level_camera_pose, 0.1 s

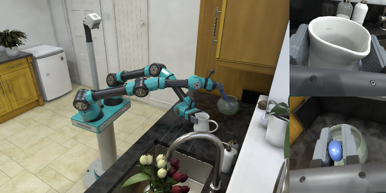R 516 628 1349, 98 19 -9, -8 -6 -99, 15. L 329 725 1095, 52 -14 -84, -85 0 -53, 79. Camera 1748, -1 46 89, 100 3 0
R629657587598519491492494401015 L582681524552486416415500447079

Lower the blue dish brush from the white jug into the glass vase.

R629659587598518491492494400000 L582681524552486416415500447069
